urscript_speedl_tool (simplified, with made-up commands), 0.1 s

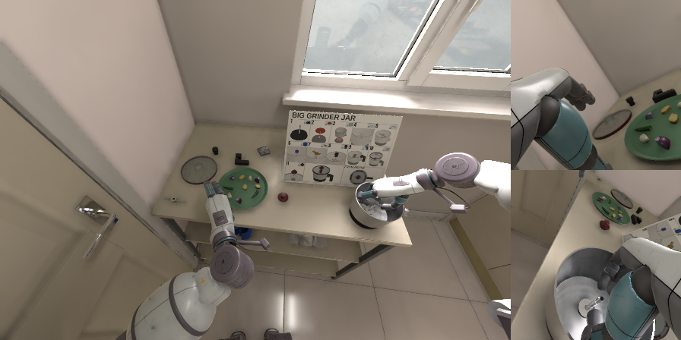R 430 620 335, 1 100 1, -95 1 31, 20, tips 24 30 133, 25 86 135, 8 55 90. L -127 593 325, -26 77 59, 31 64 -70, 119, tips 21 14 152, 30 -130 154, 6 -130 154. Base. Camera 1512, 0 78 63, 100 0 0

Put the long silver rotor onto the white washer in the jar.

right: speedl(in_tool([-0.001, -0.001, -0.092, 0.00, 0.00, 0.00]), a=5)
right: rq_move(212)
right: set_thumb([0.000, 0.000, 0.000])
right: set_index([0.000, 0.000, 0.000])
right: set_middle([0.000, 0.000, 0.000])
left: speedl(in_tool([0.000, 0.000, 0.000, 0.00, 0.00, 0.00]), a=5)
left: rq_move(0)
left: set_thumb([0.000, 0.000, 0.000])
left: set_index([0.000, 0.000, 0.000])
left: set_middle([0.000, 0.000, 0.000])
set_base([0.000, 0.000, 0.00])
